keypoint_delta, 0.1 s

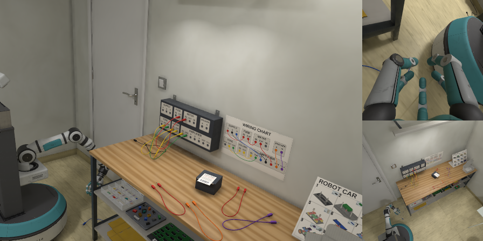R -610 1434 2043, -29 65 -71, -81 23 54, 43, tips 0 -29 147, 28 -9 146, 17 24 146, -17 24 147, -28 -9 147. Base. Camera 1688, 3 34 94, 100 -9 0

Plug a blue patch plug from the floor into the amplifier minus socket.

R500521500504499498497501503t500499501i500500500m500500500r500500500l500500500
